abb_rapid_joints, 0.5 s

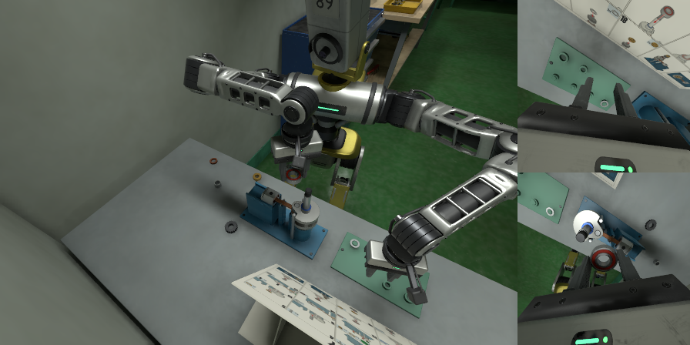R joints 122 19 -96 99 -59 91 46, 371 -26 278, 0 -1 -100, 53 -85 0, 46. L joints 110 44 -116 90 -75 79 50, 490 241 132, 0 0 -100, 15 -99 0, 39. Torso joints 348. Base. Camera 786 74 764, -60 -29 -75, -38 92 -5
T_ROB_R: MoveAbsJ [122.3,19.5,-96.0,98.7,-59.2,91.0,46.1], vmax, fine, tool0;
T_ROB_R: g_MoveTo 46.1;
T_ROB_L: MoveAbsJ [110.5,43.6,-116.3,90.3,-75.1,78.8,50.4], vmax, fine, tool0;
T_ROB_L: g_MoveTo 38.6;
Set_torso [348.0];
Set_base [0.0,0.0,0.0];

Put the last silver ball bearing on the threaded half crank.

T_ROB_R: MoveAbsJ [123.4,12.2,-94.2,90.7,-57.7,92.5,45.8], vmax, fine, tool0;
T_ROB_R: g_MoveTo 36.2;
T_ROB_L: MoveAbsJ [110.5,43.6,-116.3,90.4,-75.1,78.7,50.5], vmax, fine, tool0;
Set_base [-0.1,0.0,0.0];
